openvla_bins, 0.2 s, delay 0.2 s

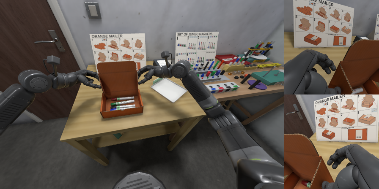R -17 -85 530, -78 55 28, -27 -71 65, 37, tips 15 20 125, 24 72 125, 6 72 126, -10 40 66, -21 39 60. L -222 -61 495, 76 36 55, 14 73 -67, 37, tips 14 -20 124, 24 -72 125, 6 -72 125, -10 -40 66, -22 -39 59. Base. Head -12 36. Camera 1267, 3 -70 -71

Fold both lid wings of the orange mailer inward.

128 129 127 129 127 129 97 128 128 128 128 128 128 128 128 128 128 128 128 128 128 128 128 128 127 128 128 128 97 128 128 128 128 128 128 128 128 128 128 128 128 128 128 128 128 128 128 128 128
